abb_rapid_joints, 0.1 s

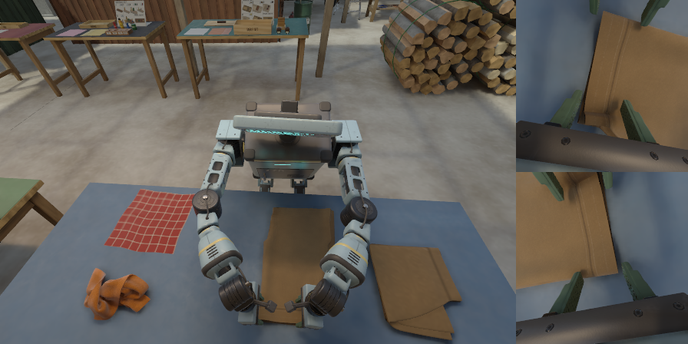R joints 122 11 -93 43 -72 81 -60, 680 -89 843, -4 30 -95, 100 0 -4, 61. L joints 118 4 -80 37 94 -85 -59, 680 44 841, -3 -28 -96, -100 2 2, 61. Torso joints 324. Base. Camera 892 -48 1736, -69 -7 -72, -6 100 -4
T_ROB_R: MoveAbsJ [122.1,10.9,-92.5,42.5,-72.4,80.9,-59.8], vmax, fine, tool0;
T_ROB_R: g_MoveTo 60.9;
T_ROB_L: MoveAbsJ [117.9,3.6,-79.8,36.9,94.0,-84.7,-58.7], vmax, fine, tool0;
T_ROB_L: g_MoveTo 61.0;
Set_torso [324.3];
Set_base [0.0,0.0,0.0];

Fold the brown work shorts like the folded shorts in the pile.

T_ROB_R: MoveAbsJ [120.9,8.2,-92.7,39.5,-72.7,80.2,-60.1], vmax, fine, tool0;
T_ROB_L: MoveAbsJ [117.0,5.0,-79.5,37.7,93.6,-84.5,-59.4], vmax, fine, tool0;
